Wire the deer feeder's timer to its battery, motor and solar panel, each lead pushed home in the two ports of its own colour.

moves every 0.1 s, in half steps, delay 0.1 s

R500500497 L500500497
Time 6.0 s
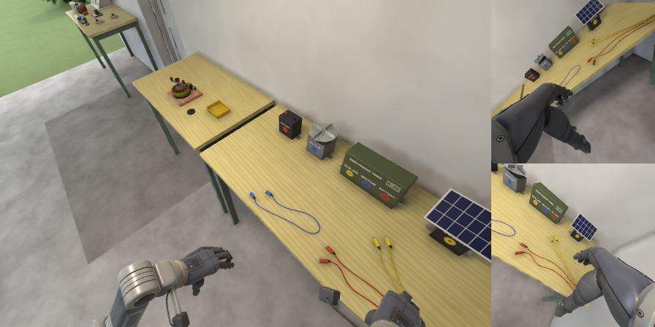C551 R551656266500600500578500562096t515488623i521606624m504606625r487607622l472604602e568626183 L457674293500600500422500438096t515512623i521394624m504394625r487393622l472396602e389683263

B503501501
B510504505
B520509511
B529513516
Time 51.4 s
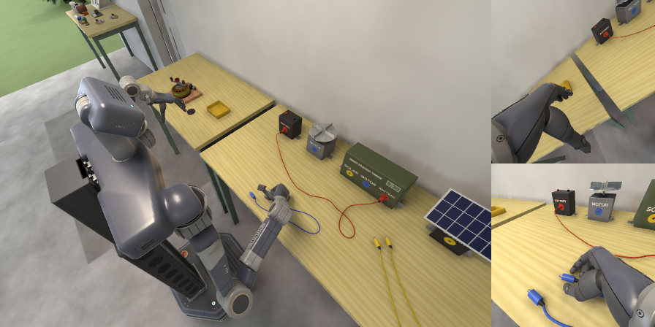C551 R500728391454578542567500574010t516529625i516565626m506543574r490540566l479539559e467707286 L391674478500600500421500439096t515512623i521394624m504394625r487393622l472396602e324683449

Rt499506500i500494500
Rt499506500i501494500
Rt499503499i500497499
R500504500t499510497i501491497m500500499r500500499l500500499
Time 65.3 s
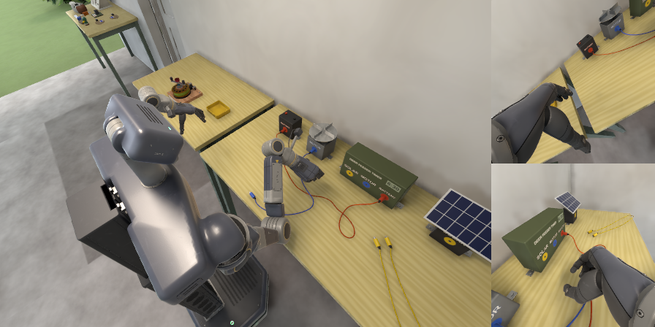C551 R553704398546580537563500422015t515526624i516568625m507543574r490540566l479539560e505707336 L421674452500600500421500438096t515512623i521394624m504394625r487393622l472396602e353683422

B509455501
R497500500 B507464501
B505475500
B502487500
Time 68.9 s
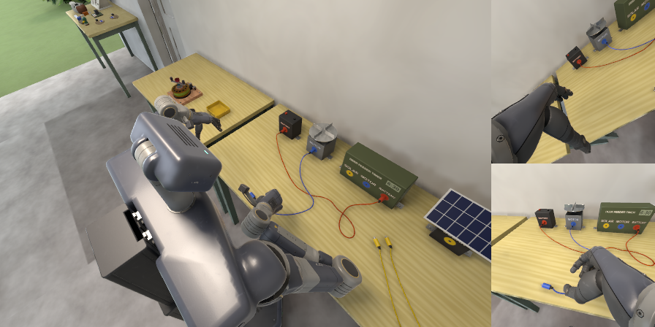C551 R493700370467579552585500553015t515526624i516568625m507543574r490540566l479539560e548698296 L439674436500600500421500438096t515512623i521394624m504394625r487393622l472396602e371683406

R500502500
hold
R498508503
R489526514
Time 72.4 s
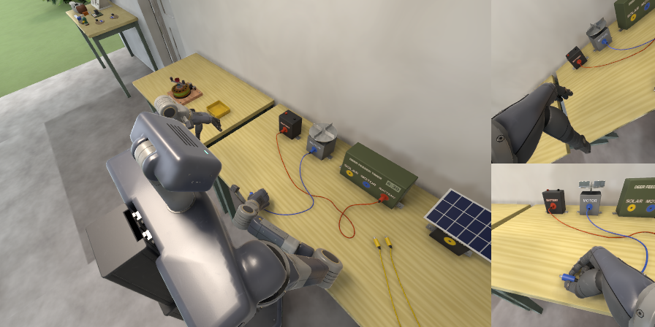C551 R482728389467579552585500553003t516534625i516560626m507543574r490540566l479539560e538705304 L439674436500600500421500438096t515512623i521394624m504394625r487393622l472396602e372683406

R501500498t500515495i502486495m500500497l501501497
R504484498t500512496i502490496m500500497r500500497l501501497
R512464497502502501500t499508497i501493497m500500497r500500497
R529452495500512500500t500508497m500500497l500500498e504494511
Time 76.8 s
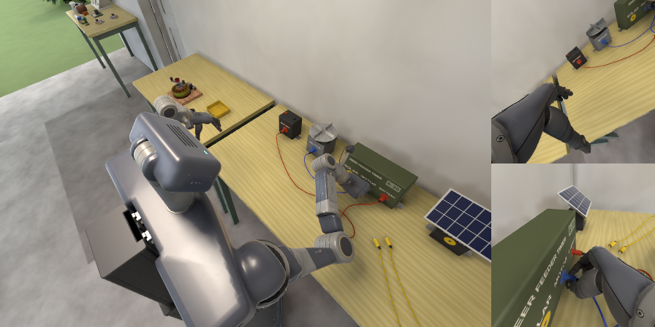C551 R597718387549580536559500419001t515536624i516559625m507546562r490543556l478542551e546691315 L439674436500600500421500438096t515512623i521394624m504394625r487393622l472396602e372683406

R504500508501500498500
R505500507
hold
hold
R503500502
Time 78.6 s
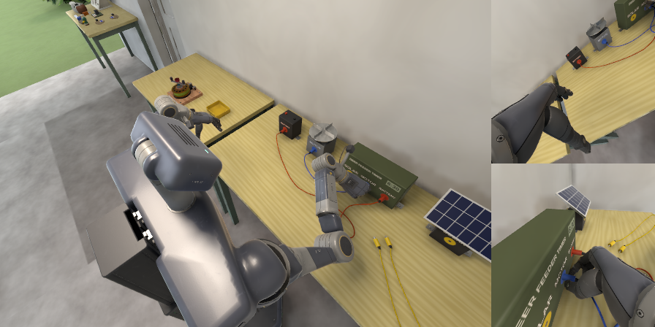C551 R597718387549579536558500419004t517534625i516561626m507546562r490543556l478542551e546691315 L439674436500600500421500438096t515512623i521394624m504394625r487393622l472396602e371683406

Rt500491500i500507500m500499504r500500503l500498502
Rt499493500i500505500m500500505r500499504l501497503
Rm500499504r500498507l500498505
R498500496m499499508
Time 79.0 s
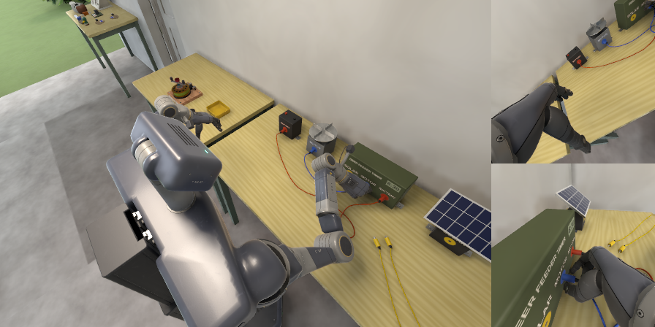C551 R597718387549579536558500419014t516527624i515567625m507545565r490542558l478540553e546691315 L439674436500600500421500438096t515512623i521394624m504394625r487393622l472396602e372683406

R488482483500498500500m499498505r500501504l500500503e511498483
R479462465500494500500t499500500m500499504r500500502
R485462435500478500500m500500502r500500502l501500502
R499476408500462500500m500500502
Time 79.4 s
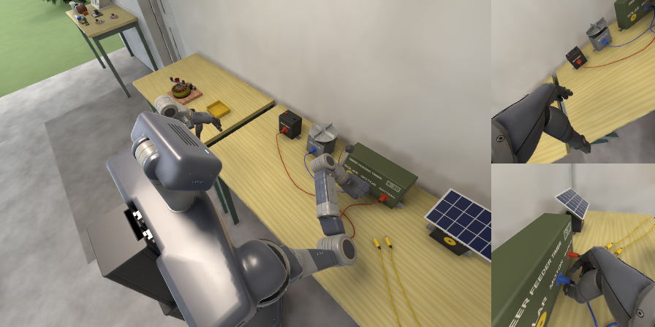C551 R594714383549579537560500420015t516526624i515568625m506543572r490542564l478539557e548692311 L439674436500600500421500438096t515512623i521394624m504394625r487393622l472396602e371683406

R513494393502456501500l500500502e495540345
R523506391500452500500m500500501r500499501e476534340
R527512391500452500500l500500501e452530345
R529512393500452500500e435522357
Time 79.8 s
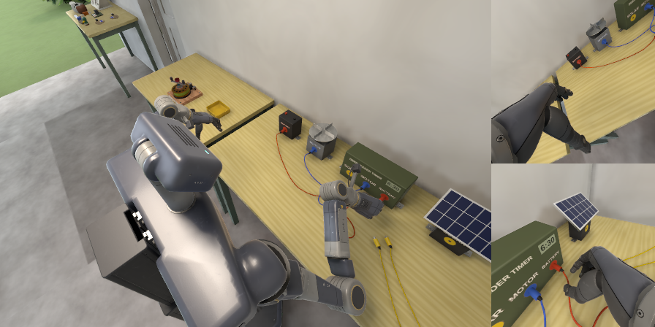C551 R596712362534579550582500443015t515526624i515568625m506543573r490541565l478539559e546700280 L439674436500600500421500438096t515512623i521394624m504394625r487393622l472396602e372683406

R529510393500452500500e431506369
R529510393500452500500e436488381
R530510394501454498500e446470391
R530512398501456498500
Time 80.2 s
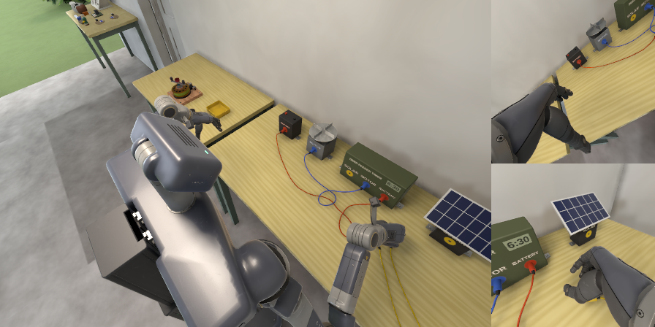C551 R601714340513579559597501477015t515526624i515568625m506543574r490540566l478539559e532702251 L439674436500600500421500438096t515512623i521394624m504394625r487393622l472396602e371683406

R524508412500462500500
R518506432500470500500
R510504465500484500500
R503502490
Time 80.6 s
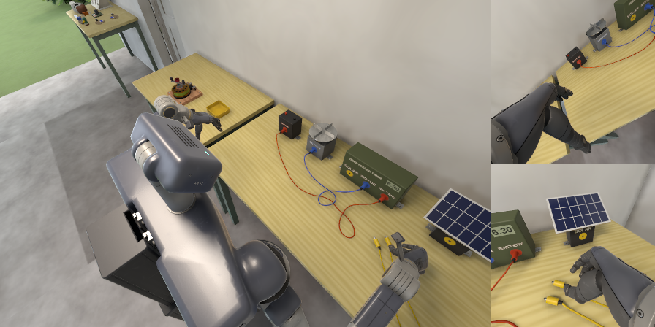C551 R606716321497579561600500505015t515526624i515568625m506543574r490540566l478539559e525693235 L439674436500600500421500438096t515512623i521394624m504394625r487393622l472396602e371683406

R498500499500498500500
R497502500
hold
hold
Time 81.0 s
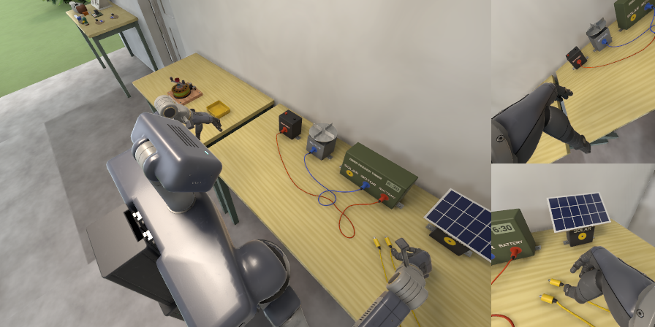C551 R606716319495579561600500508015t515526624i515568625m506543574r490540566l478539559e525692234 L439674436500600500421500438096t515512623i521394624m504394625r487393622l472396602e371683406

hold
hold
hold
R499502502
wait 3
R498516519
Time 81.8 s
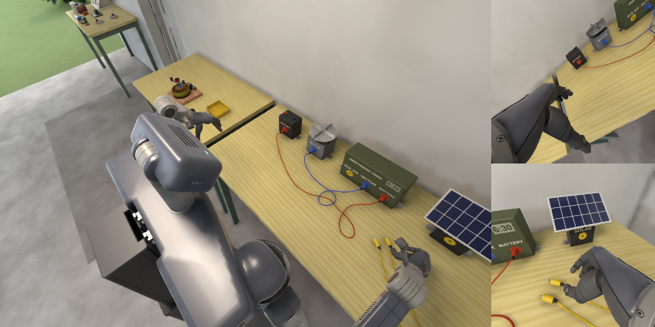C551 R606716320495579561600500508015t515526624i515568625m506543574r490540566l478539559e525693234 L439674436500600500421500438096t515512623i521394624m504394625r487393622l472396602e371683406

R496534538
R495546542e507518523
R497548536e504518521
R497540523e499516517
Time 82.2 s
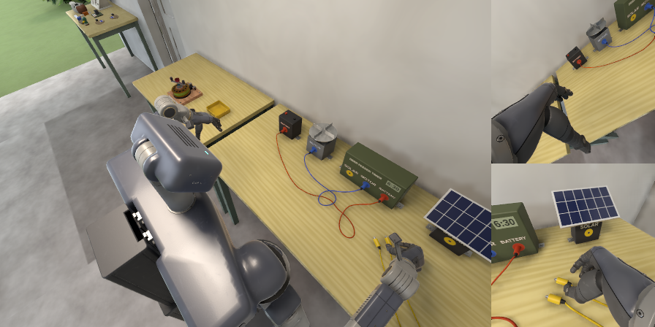C551 R606722326495579561600500508015t515526624i515568625m506543574r490540566l478539559e527695238 L439674436500600500421500438096t515512623i521394624m504394625r487393622l472396602e371683406

R497530513e497512510
R499516504e496506505
Re497502500
hold
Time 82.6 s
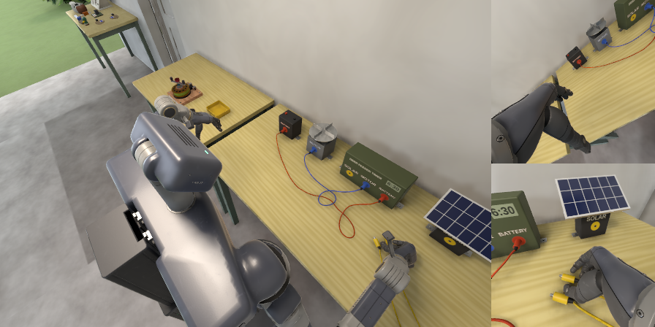C551 R606728330495579561600500508014t515526624i515568625m506543574r490540566l478539559e526698241 L439674436500600500421500438096t515512623i521394624m504394625r487393622l472396602e372683406

hold
Rt499505500i500495500
R499502502
Ri500494500
Rt499505500i500494500
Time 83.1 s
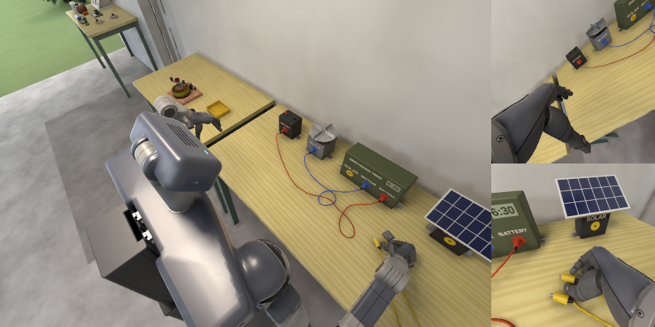C551 R605728330495579561600500508009t516529624i515564626m506543574r490540566l478539559e526698241 L439674436500600500421500438096t515512623i521394624m504394625r487393622l472396602e372683406

Ri500494500
Rt500505500i501494500
Rt499503500i500499500
Rt500507497i501492497r500500499
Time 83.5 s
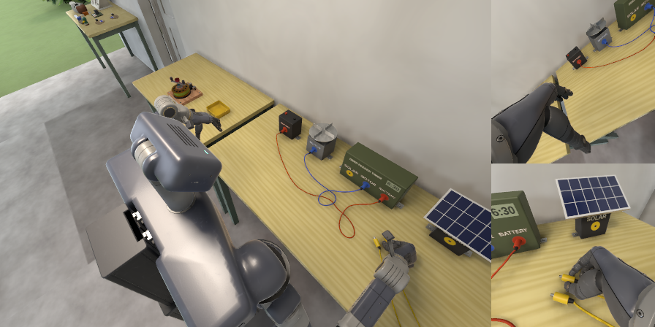C551 R605728330495579561600500508004t516532625i516559626m506543574r490540566l478539559e526698241 L439674436500600500421500438096t515512623i521394624m504394625r487393622l472396602e372683406

Rt500514495i502486494m500500497r500500497l501500497
Rt501516494i503483493
R500498500t500509497i501492497m500500497r500500497
R504482498503502500500i501493498m500500497r500500497l501501497
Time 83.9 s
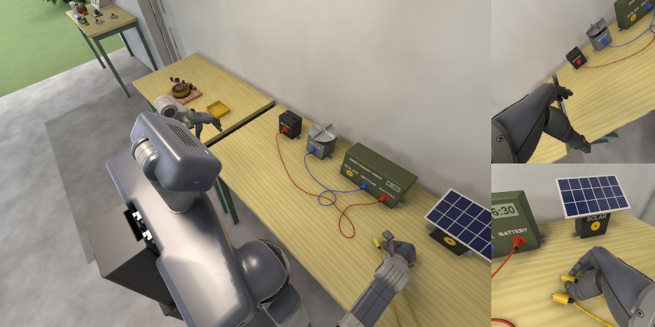C551 R605728330495579561600500508002t516533624i516557625m507543571r490540563l479539557e526698241 L439674436500600500421500438096t515512623i521394624m504394625r487393622l472396602e372683406

R509464495503508500500t500508498m500500497
R519454489500522500500m500500497r500500497
R529452482498538499500t501508498m500500497r500500497l500500498e516500512
R540464473500550500500e515508520
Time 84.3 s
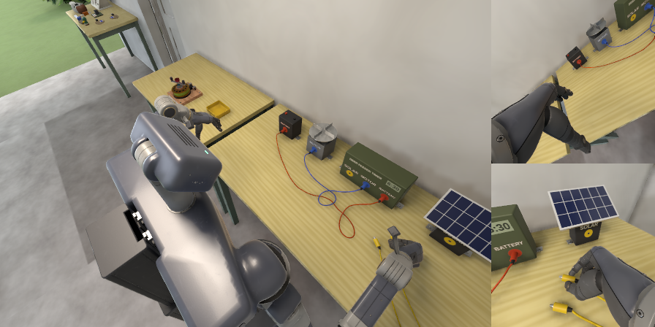C551 R609720329502579562600500496003t515533624i516558626m507543568r490540560l479540554e528698242 L439674436500600500421500438096t515512623i521394624m504394625r487393622l472396602e372683406

R550480466500556500500m500500497r500501498l500500498e516514531
R557496464500558500500t501510497i502490496m500500497r500501498l500501498e523514539
R560504466500558500500t501512497i502488496e529508544
R561508474500556500500t501514496i502486495m500501498r499501499e540500549
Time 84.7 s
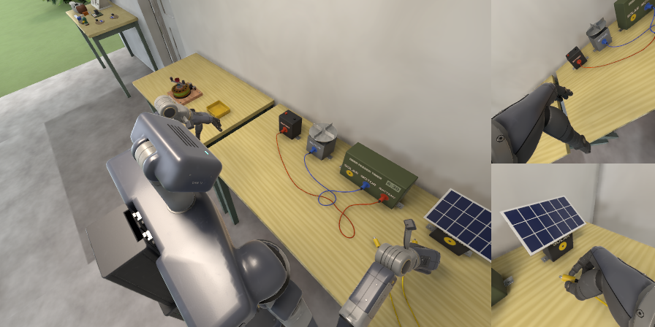C551 R622716321527579555589500455003t515533624i516558625m507544564r490541557l479541552e532700248 L439674436500600500421500438096t515512623i521394624m504394625r487393622l472396602e371683406

R564510484498556499500t502516495i502485495l500501499e551490555
R561510497498550499500t502517494i503483493m500501499r500502499e555482559
R555510508500540500500t502518494i503482493e552476557
R544508509500524500500
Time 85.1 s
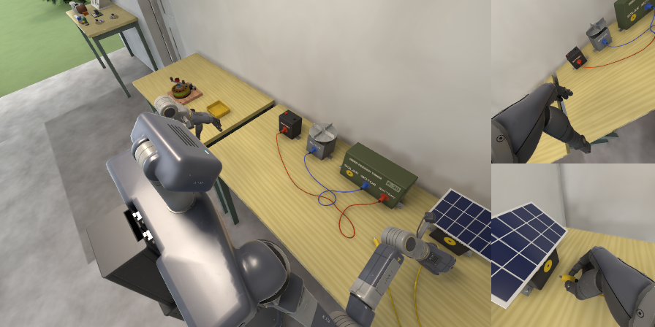C551 R636717318546579541566500425003t515534624i516558625m507545563r490542556l478542551e542698260 L439674436500600500421500438096t515512623i521394624m504394625r487393622l472396602e371683406

R532506508t502515495i503485494
R516504505t502513496i502487495
Rt501508498i501492498r499501499
hold
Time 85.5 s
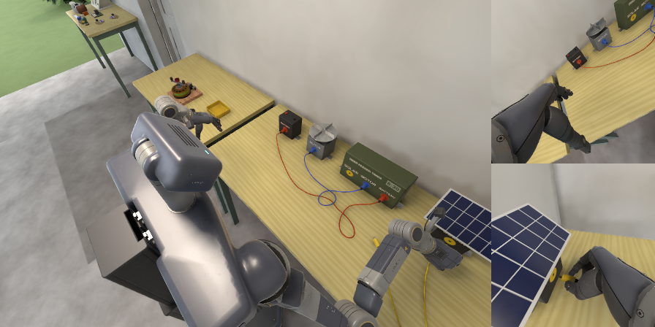C551 R642718320549579537560500420003t516533624i516558625m507545563r490543556l478542551e548695266 L439674436500600500421500438096t515512623i521394624m504394625r487393622l472396602e371683406

Rr499500500
hold
hold
R511500506500502500500t502509497i502490496
R520500513499502502500t502510497
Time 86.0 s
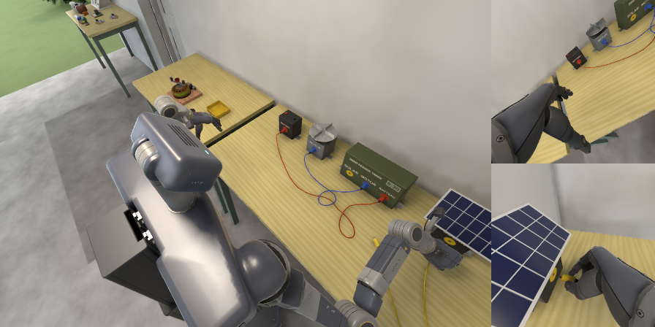C551 R642718320549579537560500420003t516533624i516558626m507545563r489543556l478542551e548695266 L439674436500600500421500438096t515512623i521394624m504394625r487393622l472396602e371683406

R519500515
R513500510t501510497
hold
Rt502511496i501489496
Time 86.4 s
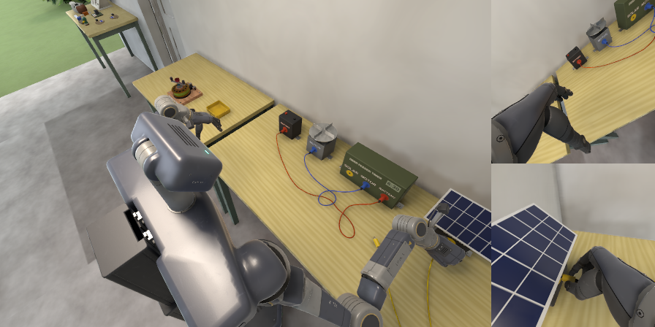C551 R646718322549580536560500420003t515533624i516558625m507545563r489543556l478542551e551692270 L439674436500600500421500438096t515512623i521394624m504394625r487393622l472396602e372683406

Rt503513496i502487495
Rt503516495i502485494
R500502503t504521493i504480492
R504502508500504500500t505527489i505475488
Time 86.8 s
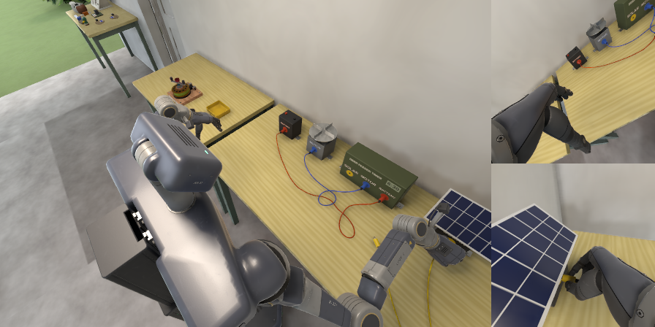C551 R646718322549579536560500420003t515533624i516558625m507545563r489543556l478542551e551692270 L439674436500600500421500438096t515512623i521394624m504394625r487393622l472396602e372683406

R507500513500506500500t505528488i505472486
R509498520501506498500i502471485
R509500520501504498500t508527489i505471486
R508502516
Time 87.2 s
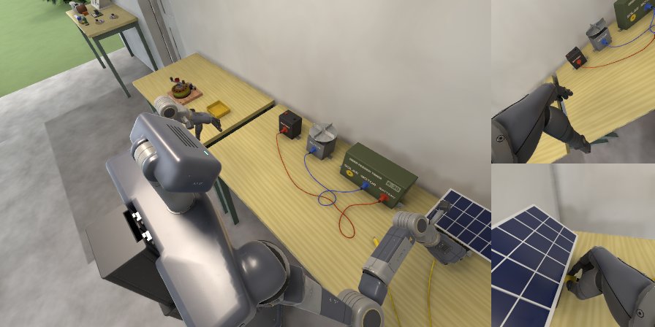C551 R647718323550580534556500417001t512535623i516558625m507545563r489543556l478542551e552691273 L439674436500600500421500438096t515512623i521394624m504394625r487393622l472396602e372683406

hold
R504502511
hold
hold
R502502507t510527488
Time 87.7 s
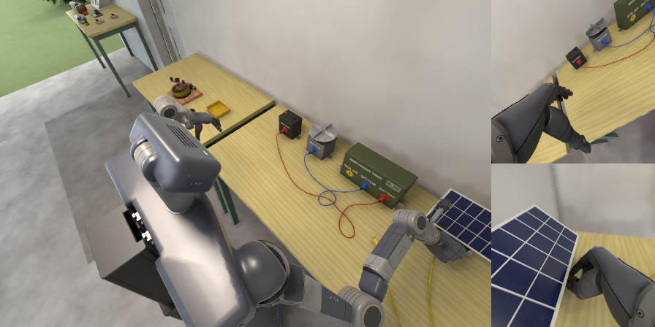C551 R647718324551580533555500417001t513536624i516558625m507545563r489543556l478542551e553691274 L439674436500600500421500438096t515512623i521394624m504394625r487393622l472396602e372683406

R499504502
R497504498
R495504496500500500500
hold
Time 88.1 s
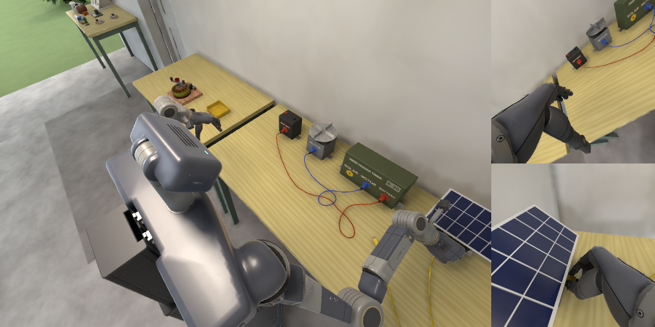C551 R647718324551579534556500417001t515535624i516558625m507545563r489543556l478542551e552692273 L439674436500600500422500438096t515512623i521394624m504394625r487393622l472396602e371683406

R497502498
hold
hold
R498502499t505521492i504479491
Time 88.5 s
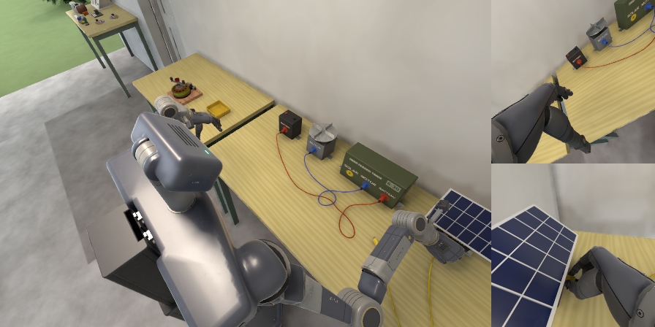C551 R647718324551579534556500417001t516535624i516557625m507545563r489543556l478542551e552692273 L439674436500600500422500438096t515512623i521394624m504394625r487393622l472396602e371683406

R500502500t501507498i501493498
Rt500499500i500501500
Rt500498500i500502500
Rt501497500i500503500
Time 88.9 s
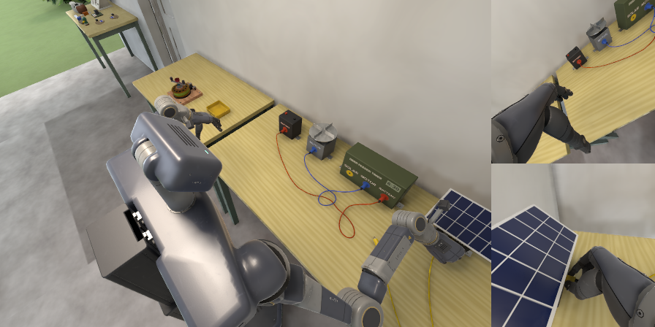C551 R647718324551579533556500417003t516533624i516559626m507545563r489543556l478542551e552692273 L439674436500600500421500438096t515512623i521394624m504394625r487393622l472396602e372683406

Rt501497500i500504500
Rt500493500i499508500m500499505r500498504l500498504
Rm500499504r500499504l500499503
Rt499496500m500499508r500498507l501498506
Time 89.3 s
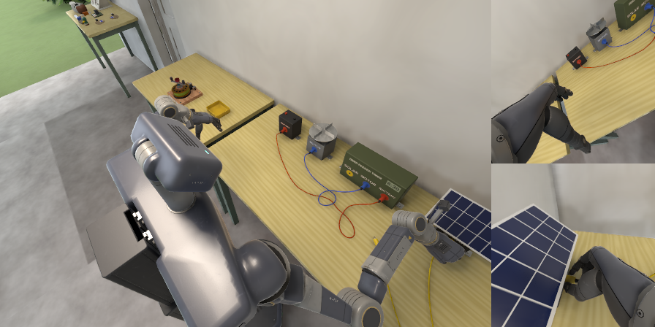C551 R647718324551580533555500417010t516529624i516563626m507544564r489542557l478541551e552692273 L439674436500600500421500438096t515512623i521394624m504394625r487393622l472396602e372683406

Rt499499500l501499503
R492492494500498500500m499501504r500500504l500500502e500496487
R478474485500496500500m499500502r500500502l500500502e494498472
R459464478500486500500m500500502r500500502l501499502e480510454
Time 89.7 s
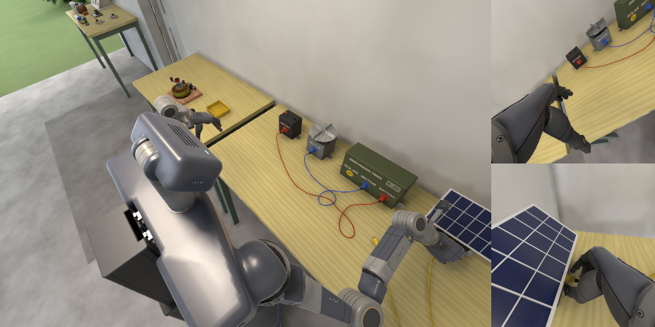C551 R646718323550580534556500417016t515525624i515568626m507543571r490540563l478539556e552691272 L439674436500600500421500438096t515512623i521394624m504394625r487393622l472396602e371683406

R442470477502468501500m500500502l501499503e459522432
R431482481503456500500m500500502r500500501e444530422
R426496487501450498500e435530428
R425506494500448500500
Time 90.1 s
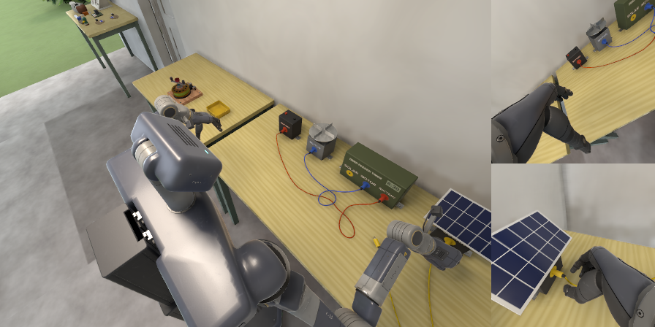C551 R634711319542579544572500430016t515525624i515568626m506543573r490540565l479539559e544696259 L439674436500600500421500438096t515512623i521394624m504394625r487393622l472396602e372683406

R426510497500446500500
R424512499500446500500
R427512498502448501500e444502448
R429512500502450501500e451492449
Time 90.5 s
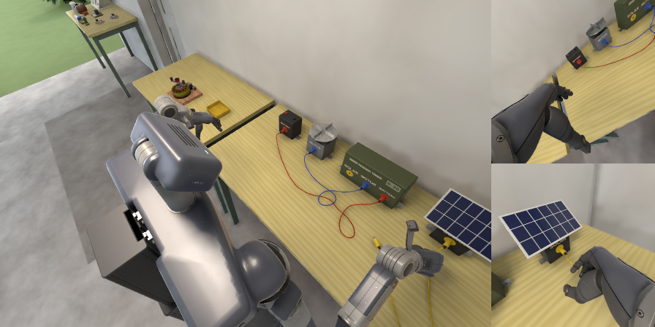C551 R617713319522579557593500464016t515525624i515568626m506543574r490540566l479539560e529701247 L439674436500600500421500438096t515512623i521394624m504394625r487393622l472396602e371683406

R432512499500450500500
R437510499500454500500
R450510499500464500500
R467506500500476500500
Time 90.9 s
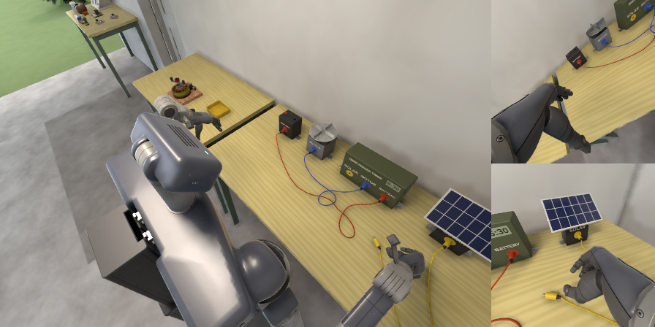C551 R601715319500579562600500500016t515525624i515568626m506543574r490540566l479539560e519700237 L439674436500600500421500438096t515512623i521394624m504394625r487393622l472396602e371683406

R486504499500488503500
hold
R501504498500500500500
R500502500
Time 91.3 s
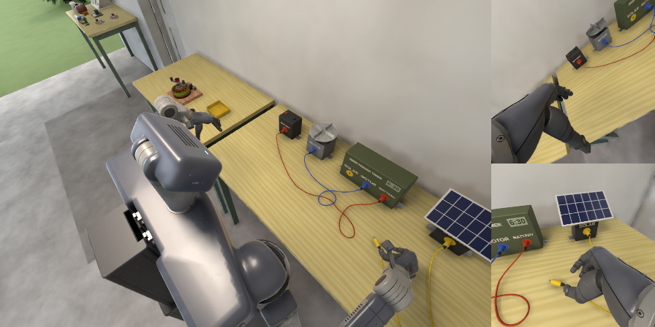C551 R597715319493579561599500511016t515525624i515568626m506543574r490540566l479539560e517699235 L439674436500600500421500438096t515512623i521394624m504394625r487393622l472396602e371683406

hold
hold
hold
R496520518
R494538536e508512516
